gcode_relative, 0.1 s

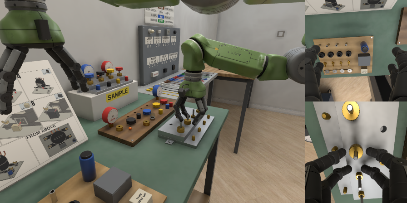R 395 -96 29, 0 0 -100, 100 0 0, 35, tips 18 -25 146, 18 26 146, -18 17 144, -18 -16 144. L 529 323 213, 0 0 -100, 0 -100 0, 126, tips 18 74 147, 18 -74 147, -18 -74 147, -18 74 147. Base. Camera 156 473 323, 55 -76 -35, -81 -59 0

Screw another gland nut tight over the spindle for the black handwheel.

T1 M100 (middle) 0.0 2.0 0.4
